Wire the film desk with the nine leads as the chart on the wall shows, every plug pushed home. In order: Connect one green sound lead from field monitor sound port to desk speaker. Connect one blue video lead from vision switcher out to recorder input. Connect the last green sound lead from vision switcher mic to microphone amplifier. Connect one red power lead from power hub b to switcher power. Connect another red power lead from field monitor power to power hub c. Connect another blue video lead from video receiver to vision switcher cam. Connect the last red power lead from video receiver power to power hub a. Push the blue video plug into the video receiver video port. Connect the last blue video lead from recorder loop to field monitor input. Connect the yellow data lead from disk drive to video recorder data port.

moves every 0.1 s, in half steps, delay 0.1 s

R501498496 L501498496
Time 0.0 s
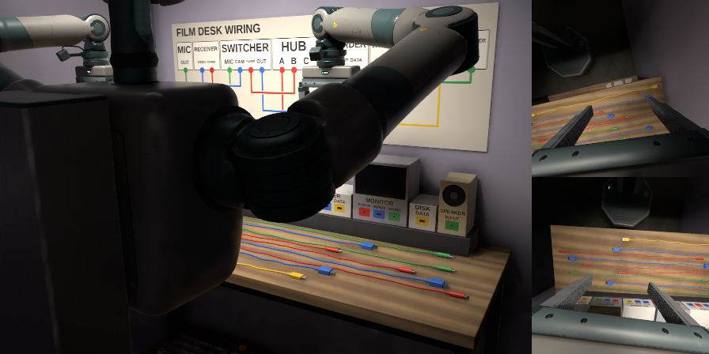C515 R538557542500600500421500561128e577501467 L392554584500600500421500561128e330495525

R501496496 L501494496
R501488496e497492505 L501486496e503490503
R501476497e497480505 L499474498e503478503
R499462498e497464505 L499462498e502464506
R499450496e497454505 L499450496e502452506
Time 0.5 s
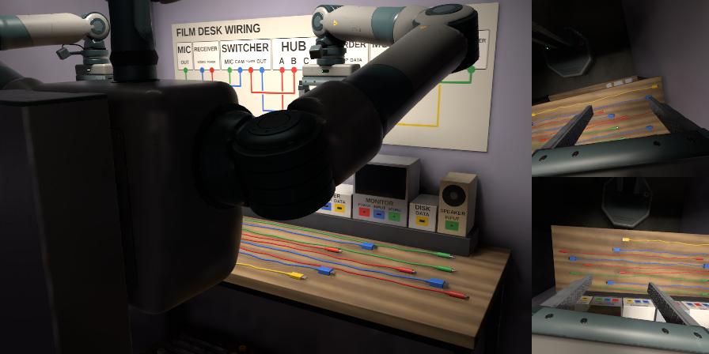C515 R539555542500600500421500561128e577499467 L392552584500600500421500561128e330493525

R499438496e497446503 L501438496e503444503
R501432496e495442504 L501432496e505440503
R501432496e495442504 L501432496e505440503
R501438496e495444504 L501438496e503442503
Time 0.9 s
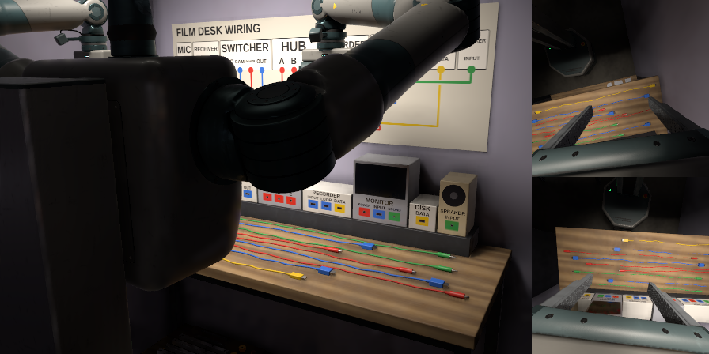C515 R538546543500600500421500561128e577490467 L392543584500600500421500561128e331484525

R501442497e497448505 L501442496e503444503
R501444497e497448505 L499444496e504446505
R501444497e497448505 L499442496e504446505
R499444496e497446503 L499442496e504446505
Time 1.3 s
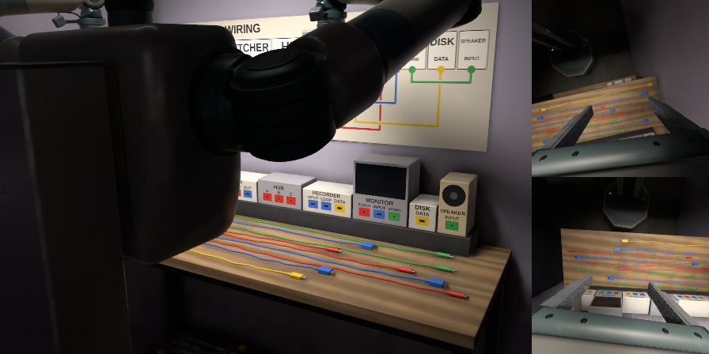C515 R539536543500600500421500561128e577480467 L392534584500600500421500561128e331474525

R499442496e497446503 L501442496e504446505
R501442496e497446503 L501442496e504444505
R501444496e497448503 L501442496e504444505
R501446496e497450505 L501444496e504446505
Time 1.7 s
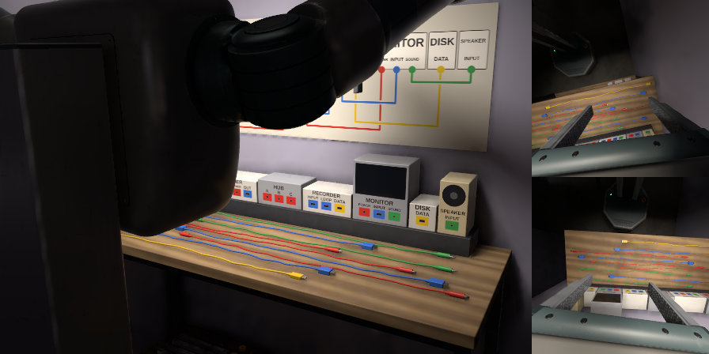C515 R538526543500600500421500561128e577471467 L392523584500600500421500561128e331465525

R501448496e497450505 L501446496e504448505
R501446496e497450505 L501446496e504448505
R501446496e497450505 L499446496e504448505
R501444496e497448505 L499444496e504446505
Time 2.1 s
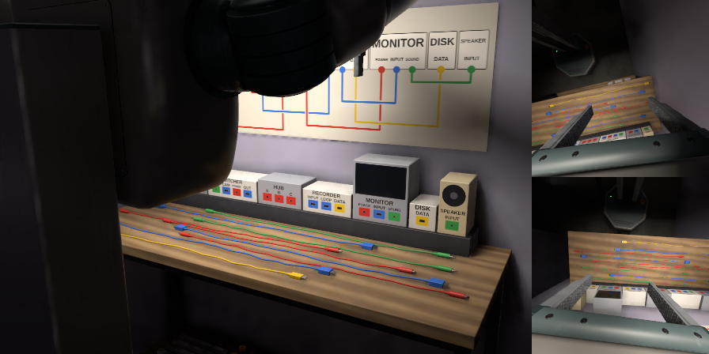C515 R538517543500600500421500561128e577462467 L392514584500600500421500561128e331456525

R501444496e497448505 L501444496e504446505
R501448496e497450505 L501448496e502448506
R499458496e499456504 L501458496e502454506
R499472496e499470504 L501470497e502468506
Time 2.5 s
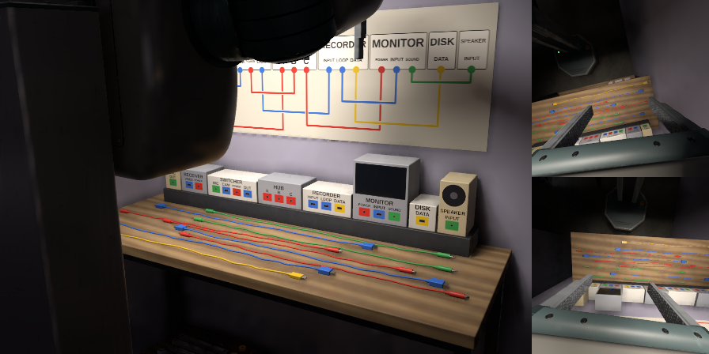C515 R538508542500600500421500561128e577453467 L392505584500600500421500561128e331447525

hold
R501492497
hold
hold
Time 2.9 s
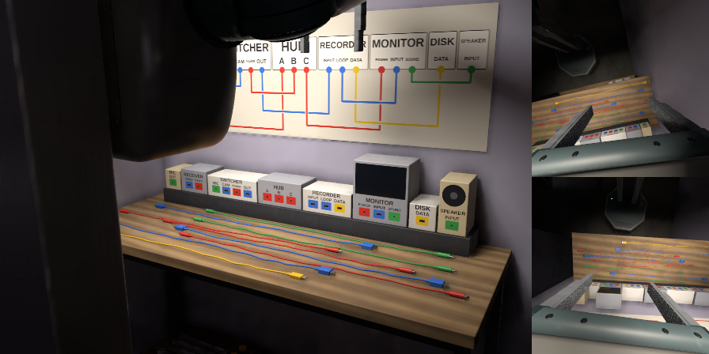C515 R538505542500600500421500561128e577449467 L392502584500600500421500561128e330443525

hold
R497504499503502501460 L493500498502498499460
R488534523508508512460 L469518520503484501460
R479570547516516522460 L442540548504470501460
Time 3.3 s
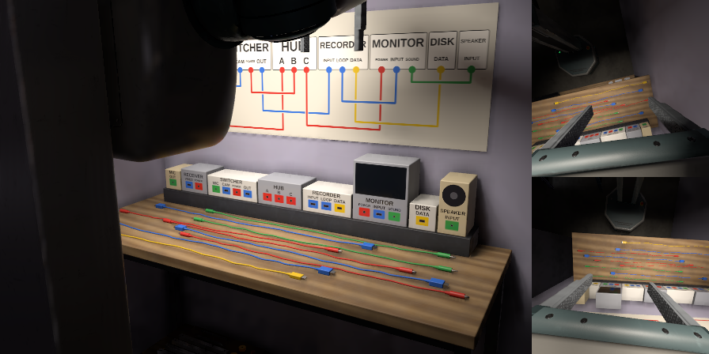C515 R538505543500600500421500562128e577449467 L392502584500600500421500561116e330443525

R473592559520520531460 L436568569507460496460
R473594559522522535460 L447590576511458488460
R484576547522524535466 L474604576513460481476
R496554533522524535500 L497610570514462477500
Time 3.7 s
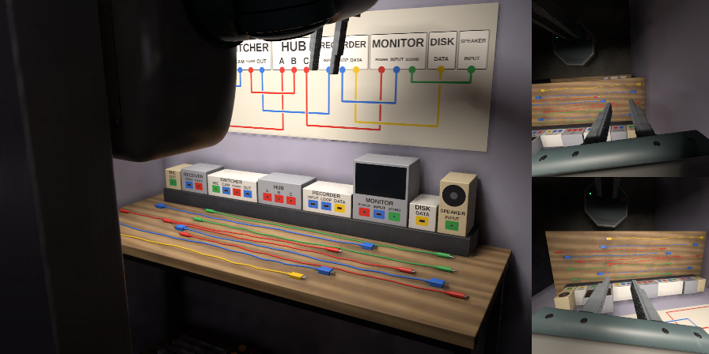C515 R534518552485598510429482568048e581461468 L383512595503600503410501544039e328449525

R505534523524524536500 L518614563510464472500
R510520518524524536500 L528616556505466471500
R510512518522526537500 L529622539496466474500
R507504521522526537500 L526628521488468481500
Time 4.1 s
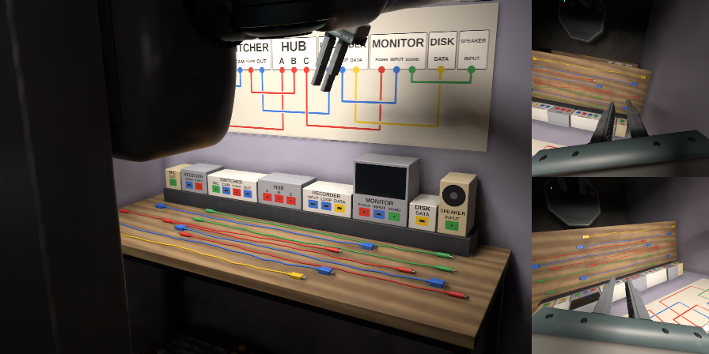C515 R534526557468591526445460573025e589474462 L384531607516598510404514524025e326460528

R503500522520524538500e534558456 L515634495480480498500
R500494519520524538500 L510630478478496516500
R499492517520524538500 L517604474482512529500
R501494516520524538500 L532568483491522532500
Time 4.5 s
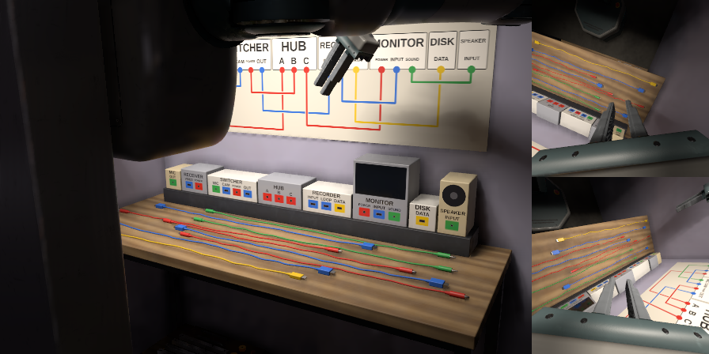C515 R535527562455579542467442574025e596483454 L387554608520598502402519510025e328473535

R501496516520524538500 L558538496498528528500
R499500515520524538500 L583520505503534522500
R495494516520524538500 L608514503507538515500
R493484517520524538500 L626512500508538506500
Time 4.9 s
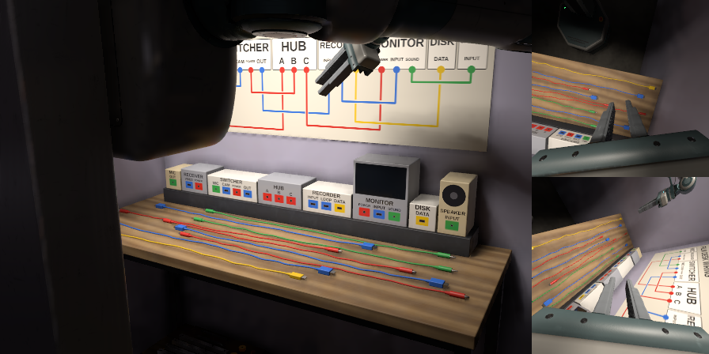C515 R535526565447562557492429569025e600494446 L395564607504600497403504524025e336495544

R495466518518524538500 L635514490511538494500
R498450521518524538500 L639518481512536484500
R505442528516524537500 L635524468514532477500
R510446537517524539500 L630528454514528470500
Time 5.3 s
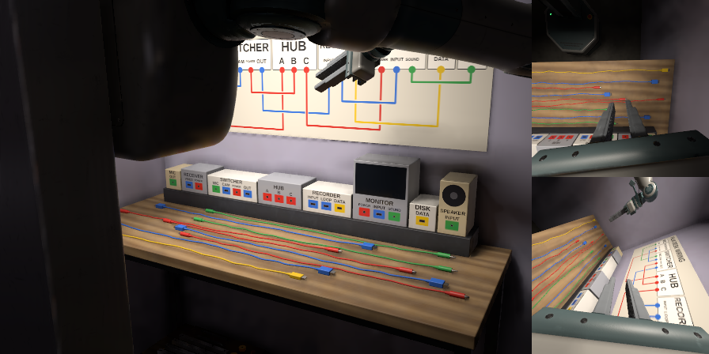C515 R534524568444546570514423562025e601503441 L414566607502600501410502543025e349510551

R524474543517524539500 L621530445515526468500
R537510543517524539500 L613528439517526467500
R550554532517524539500 L601522441520524471500
R556586518517524539500 L593514443525520473500
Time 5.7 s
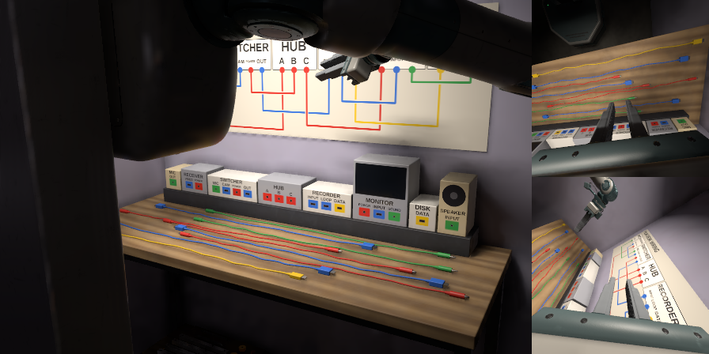C515 R537517576448524582542424549025e600511440 L438572598521597508421512560025e350517550

R553608496517526539500 L584506454526516475500
R544610480513528542500 L576502463526512477500
R526580477493522563500 L570500476525506479500
R512542486472514589500 L565500488523500480500
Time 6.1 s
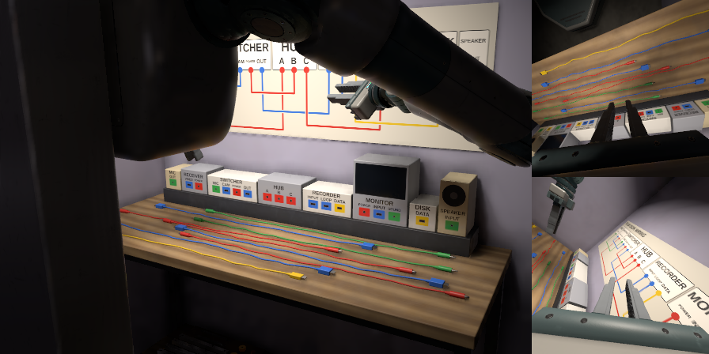C515 R546533578456505590565433535025e592536433 L453575591536591519430513570025e349521547

R504510494457506608500 L560502498519492479500
R503502497449502617500 L554508506513488481500
R501500497448500620500 L549510509507482481500
R501498496447500622500 L545512509503480482500
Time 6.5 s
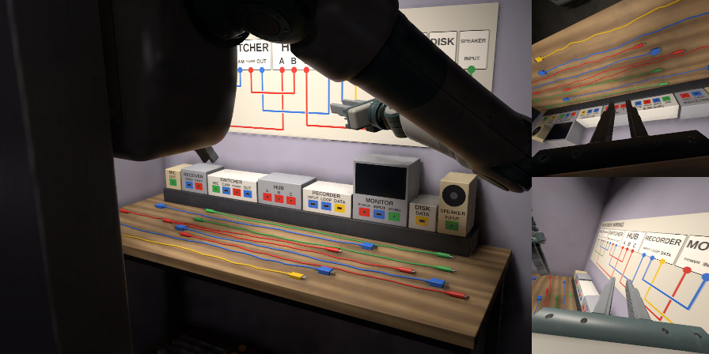C515 R548539576461500592591487539025e590540430 L463575590546584530429514569025e352529545

R501496496448500621500 L540516506501476483500
R501496496448500620500 L535518506499476484500
R499498496448500620500 L530522503496474482500
R501496496448500620500 L527524500495476483500
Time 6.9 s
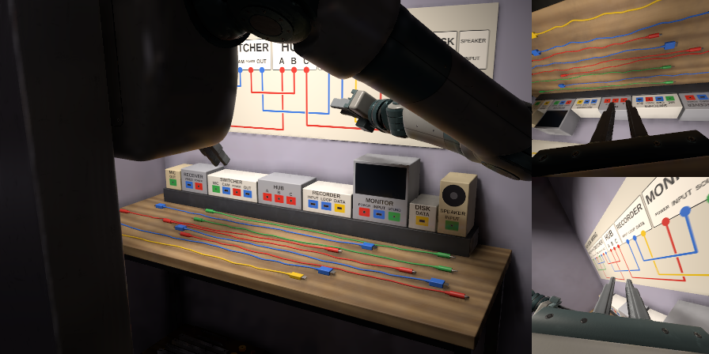C515 R548539576461500592573561531025e593537431 L471578592550579537423521560025e356538543

R499500496446500620500 L524526497495476485500
R501496496448500620500 L521526493496476487500
R499496498448500620500 L518530490494476489500
R501498496449502621500 L518530490495476491500
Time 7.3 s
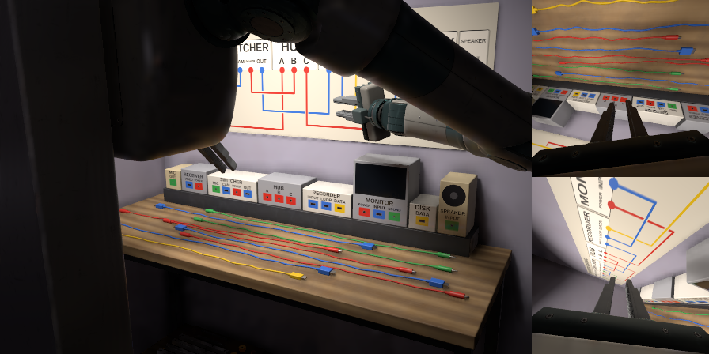C515 R548539576461500592512599505025e594534431 L475583592551575541417530547025e360546539

R501498497447502622500 L515532489495476491500
R499498496446500620500 L515532487493476492500
R499496498448500620500 L513534483492476494500
R499496496451502616500 L513536481492474494500
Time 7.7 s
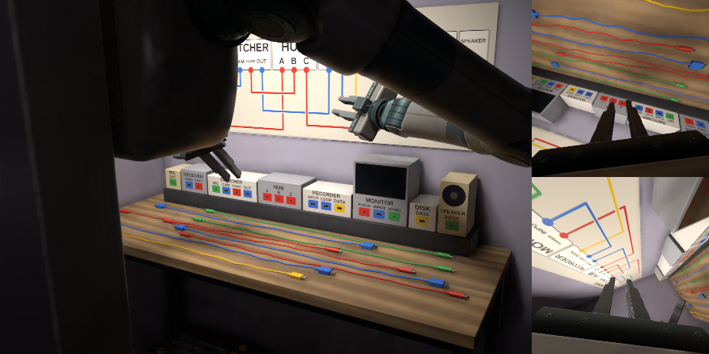C515 R548539576461500592444579476025e595532431 L478589590549574546413536534025e365555534

R493490498467510593500 L512536479492474494500
R487482498481520565500 L510534478490474495500
R484482497491528543500 L507534475491476497500
R491486497492534534500e408630489 L505534471489476497500
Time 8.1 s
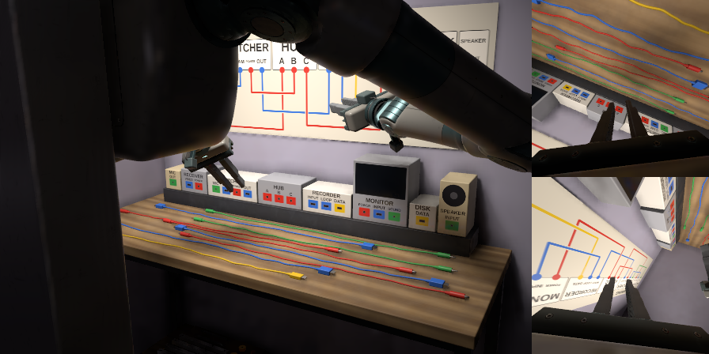C515 R547538577466499594410529467025e593536431 L480595587545575548411541519025e371563529

R504492501491536532500 L502534468489476499500
R520494504491536532500 L502530466489474499500
R541498504491534532500 L497528463490474501500
R558506496489534533500 L494528460490476501500
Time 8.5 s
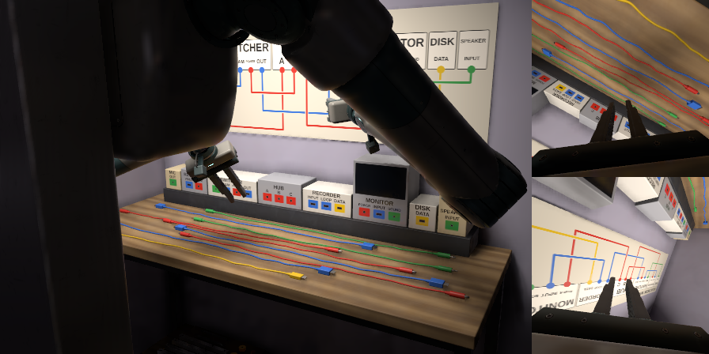C515 R546536577485499599402508485025e578556430 L481601583538578549410543503025e377570523

R571516479488534533500 L490526457490476501500
R578528462488532533500 L490522457490476501500
R582540447487532531500 L492512467
R582550434485532532500
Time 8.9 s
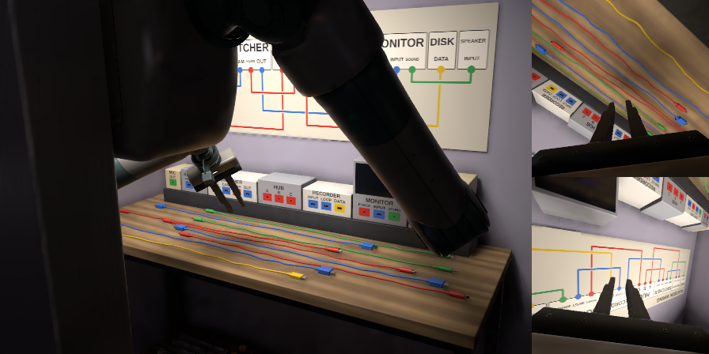C515 R557538575503505600401488504025e567566429 L479606576531581549410542487025e381575517

R572558424483532533500
R564564417483532531500
R554564407483532531500
R546562399483532531500 L499498498
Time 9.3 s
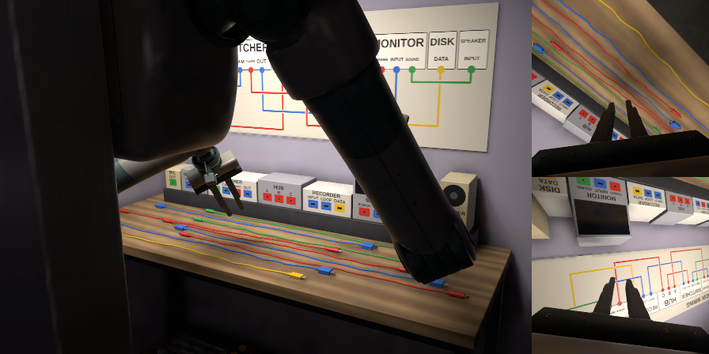C515 R570548563519517597407471523025e560573421 L479607574529582549410541484025e382576515

R533570393481530531500e459534444
R524582392479530532500
R524592390476528531500
R524594392476528531500
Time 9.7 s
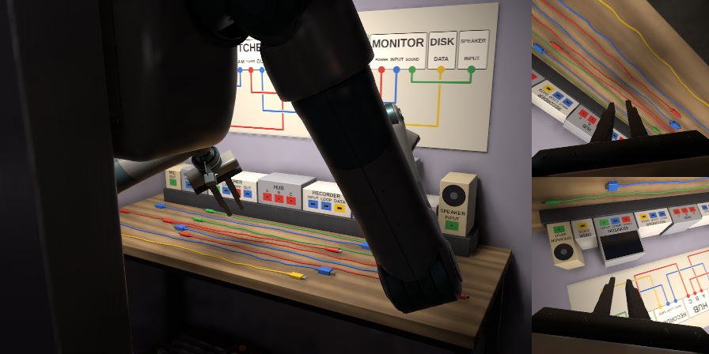C515 R577560546531532589420458543025e552580411 L479607574529582549410541484025e382576515

R524592390476528529500
R519588387476530529500
R508586382476530529500 L499498498500498500500
R497582377476530529500e456518449
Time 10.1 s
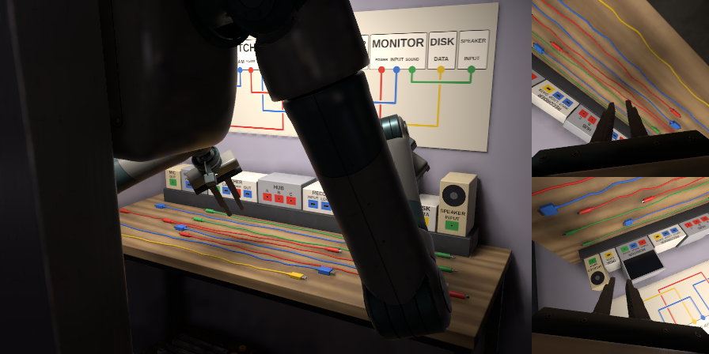C515 R581576527537550578437452561025e545584401 L479607574529582549410541484025e382576515

R481578376475532527500e450518449
R473570383476530524500 L499498498500500500500
R476546417485522518500
R486524456
